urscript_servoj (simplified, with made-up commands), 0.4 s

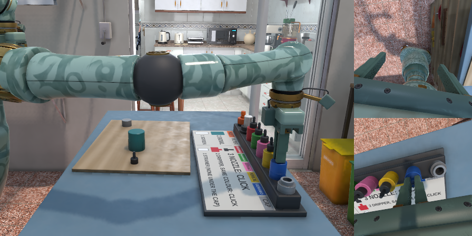R joints 76 93 -63 51 -126 111 -6, 300 -767 100, 2 -2 -100, -95 -32 -2, 8. L joints 128 35 -95 108 153 -115 111, 439 134 230, 0 0 -100, 0 -100 0, 110. Torso joints 266. Base. Camera -382 -745 384, 91 30 -30, 32 -95 1
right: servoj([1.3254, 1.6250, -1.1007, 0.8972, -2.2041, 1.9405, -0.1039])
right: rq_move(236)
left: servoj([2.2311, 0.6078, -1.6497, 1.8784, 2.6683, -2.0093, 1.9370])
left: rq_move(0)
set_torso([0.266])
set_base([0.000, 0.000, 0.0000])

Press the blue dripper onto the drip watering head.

right: servoj([1.3176, 1.6140, -1.1035, 0.8788, -2.2016, 1.9558, -0.1264])
right: rq_move(255)
left: servoj([2.2385, 0.6035, -1.6496, 1.8753, 2.6751, -2.0126, 1.9401])
set_torso([0.265])
set_base([0.000, 0.000, -0.0002])
